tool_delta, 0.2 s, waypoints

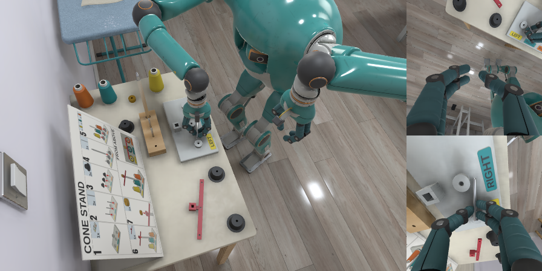R -5 919 537, 0 99 -16, 100 0 4, 2, tips 0 -9 146, 12 11 147, -12 9 147. L 231 689 410, 0 100 0, -61 0 79, 15, tips 0 17 146, 12 -15 147, -12 -15 147. Base. Camera 964, 2 87 49, 100 -2 0

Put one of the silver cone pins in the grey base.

R493500457499500500498t500508497i500494497m500494497 L500500500500500500501t500500500i500500500m500500500 B500500500
